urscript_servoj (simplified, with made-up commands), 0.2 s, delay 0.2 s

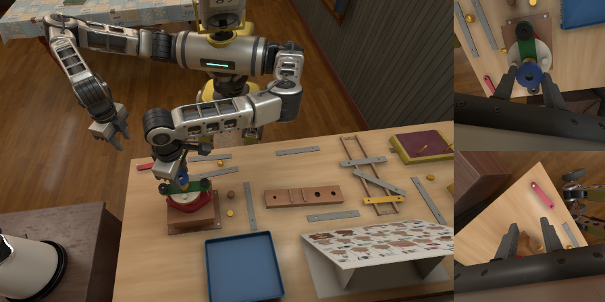R joints 133 54 -125 112 -67 83 143, 398 -250 223, 0 0 -100, -100 7 0, 36. L joints 107 4 -92 63 -75 96 148, 496 -15 249, 0 0 -100, 100 -4 0, 42. Torso joints 384. Base. Camera 776 206 827, -55 -16 -82, -22 97 -4
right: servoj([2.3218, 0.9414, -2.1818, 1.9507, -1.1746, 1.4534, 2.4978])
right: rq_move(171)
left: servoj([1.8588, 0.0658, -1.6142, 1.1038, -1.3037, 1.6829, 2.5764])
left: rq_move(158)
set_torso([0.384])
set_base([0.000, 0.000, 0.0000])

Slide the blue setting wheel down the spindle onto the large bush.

left: servoj([1.8332, 0.0788, -1.6286, 1.1363, -1.3190, 1.6525, 2.5992])
left: rq_move(182)
set_base([0.000, 0.000, -0.0001])
